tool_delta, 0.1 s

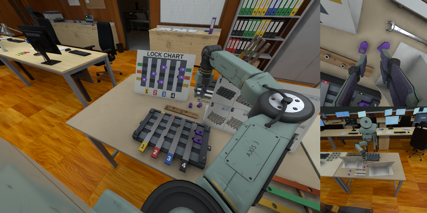R 245 409 548, 0 100 0, 100 0 -1, 28. Base. Camera 514, 0 68 73, 100 0 0

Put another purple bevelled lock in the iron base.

R500500500 B497524485
